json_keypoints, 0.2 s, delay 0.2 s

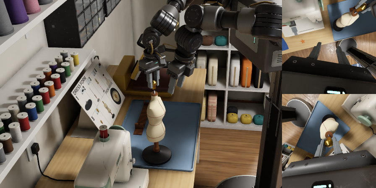R 579 74 388, 0 0 -100, 90 44 0, 24. L 543 277 473, 17 -19 -97, -76 -65 0, 50. Base. Camera 904 1485 1167, -16 -85 -50, -98 21 -5
{"right": {"points": [579.7, 74.3, 507.9, 559.5, 64.3, 387.9, 599.3, 83.6, 387.8]}, "left": {"points": [522.9, 300.4, 589.4, 516.5, 254.4, 473.3, 569.8, 300.0, 473.5]}, "base": [0.0, 0.0, 0.000]}

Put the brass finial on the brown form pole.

{"right": {"points": [577.8, 79.2, 500.9, 568.6, 74.7, 381.0, 586.6, 83.5, 380.9]}, "left": {"points": [522.7, 300.6, 589.5, 516.3, 254.6, 473.4, 569.6, 300.2, 473.6]}}
